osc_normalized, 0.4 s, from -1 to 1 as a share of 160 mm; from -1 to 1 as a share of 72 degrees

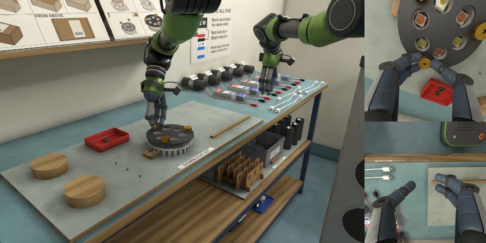R 302 -427 132, -1 0 -100, -8 100 1, 36, tips 0 -27 146, 12 26 147, -12 26 147. L 481 -5 76, 1 -3 -100, -38 92 -3, 15, tips 0 18 144, 12 -14 146, -12 -15 146. Base. Camera -129 582 425, 60 -71 -38, -76 -65 0

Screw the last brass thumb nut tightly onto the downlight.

[0.000, 0.000, 0.000, 0.000, 0.000, 0.000, 0.42, 0.000, 0.000, 0.000, 0.000, 0.000, 0.000, 0.000, 0.000, 0.000, 0.009, -0.002, 0.001, 0.000, -0.003, -0.708, 0.99, 0.000, 0.000, 0.000, 0.000, 0.000, 0.000, 0.000, 0.000, 0.000, 0.000, 0.000, 0.000]
